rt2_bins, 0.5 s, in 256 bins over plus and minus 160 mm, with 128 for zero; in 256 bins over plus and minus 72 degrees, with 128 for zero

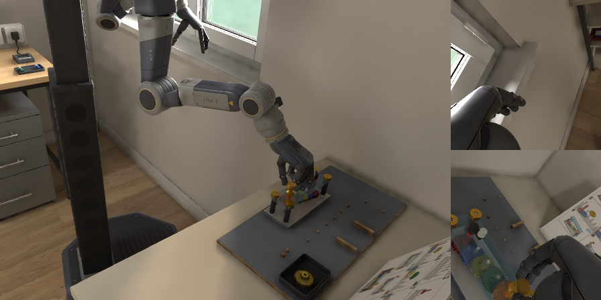R 343 -536 118, 0 0 -100, 71 -70 0, 16, tips 15 30 124, 23 61 125, 6 62 125, -10 43 56, -22 41 51. L 315 178 253, -16 6 -98, -93 34 17, 96, tips 15 12 123, 21 -106 124, 4 -106 125, -13 -107 122, -28 -104 102. Base. Camera -163 -1142 671, 39 76 -53, 91 -41 8

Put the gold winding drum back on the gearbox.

0 128 129 125 128 128 128 251 128 125 130 128 130 129 127 129 128 128 128 128 128 128 128 128 128 128 128 128 128 0 128 128 128 128 128 128 128 128 128 128 128 128 128 128 128 128 128 128
